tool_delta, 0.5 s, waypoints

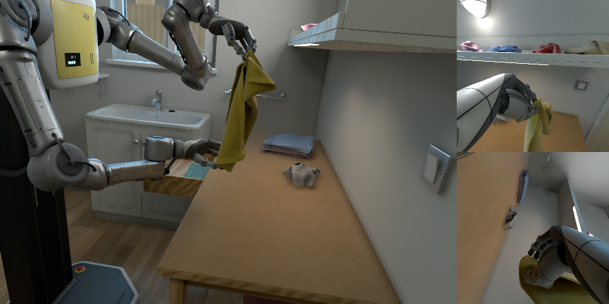R 13 392 1002, 90 28 -34, 41 -24 88, 34, tips 14 25 134, 25 76 135, 6 76 135, -12 77 131. L 46 31 952, 33 81 -49, -91 15 -38, 0, tips 19 -54 132, 26 -71 135, 6 -68 135, -12 -66 131. Base. Camera 1363, 3 33 94, 100 -8 0

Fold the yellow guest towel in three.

R500500506500500500495t501504500i500498500m500496500r500496500 L500500500t503475486i498516495m500509497r500500500 B500500500
